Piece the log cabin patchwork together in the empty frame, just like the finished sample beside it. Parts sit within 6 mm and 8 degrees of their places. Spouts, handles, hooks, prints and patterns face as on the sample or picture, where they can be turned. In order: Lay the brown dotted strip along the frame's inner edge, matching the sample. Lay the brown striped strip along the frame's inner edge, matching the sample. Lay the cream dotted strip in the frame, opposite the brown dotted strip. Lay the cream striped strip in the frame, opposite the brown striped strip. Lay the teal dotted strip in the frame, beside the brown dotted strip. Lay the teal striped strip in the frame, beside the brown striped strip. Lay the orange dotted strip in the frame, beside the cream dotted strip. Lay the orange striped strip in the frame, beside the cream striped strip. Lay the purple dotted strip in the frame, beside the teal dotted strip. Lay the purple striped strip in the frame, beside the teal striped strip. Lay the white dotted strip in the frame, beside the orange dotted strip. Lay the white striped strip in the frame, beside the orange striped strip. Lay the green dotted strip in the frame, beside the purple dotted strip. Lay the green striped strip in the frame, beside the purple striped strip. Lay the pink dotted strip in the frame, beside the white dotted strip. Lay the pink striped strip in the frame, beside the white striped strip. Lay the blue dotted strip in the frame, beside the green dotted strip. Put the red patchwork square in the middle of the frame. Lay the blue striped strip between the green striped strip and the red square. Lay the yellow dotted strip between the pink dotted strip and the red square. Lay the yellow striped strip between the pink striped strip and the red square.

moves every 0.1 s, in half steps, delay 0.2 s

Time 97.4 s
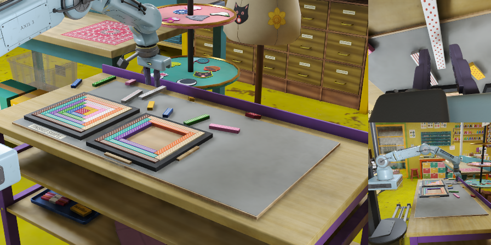C524 R470649652503600506580501439025e428566585

R500520500
R498514500500500500500
hold
R502502500
hold
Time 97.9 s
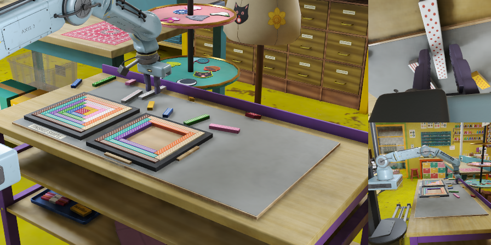C524 R471654652504600505580500439025e428569586

hold
R500500500500500500475
hold
hold
hold
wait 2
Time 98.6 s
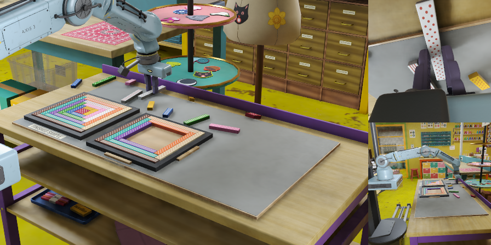C524 R471654652504600505580500439016e428569586

R500498500
R500484500
R500468498
R501466488
R504470474
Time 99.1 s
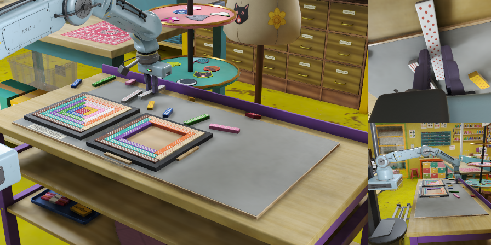C524 R471651652504600505580500439015e428567586

R509468451
R513468427
R516480409502500498500
R516494403
R519500401
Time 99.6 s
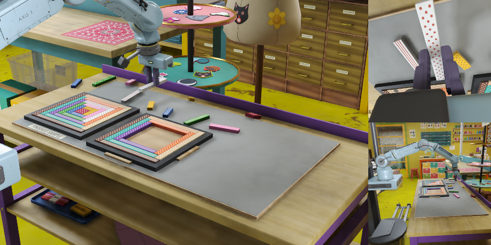C524 R473643639504600506580500439015e431549576

R519500399502500500500
R519500397502500498500
R517498397
R517500399500500498500
R519500399502500498500
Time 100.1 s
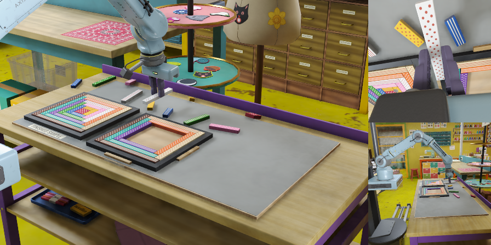C524 R478642611505600508580500439015e436535560

R519500399
R517500399
R517502401500500498500
R518504403502500498500
R516510409
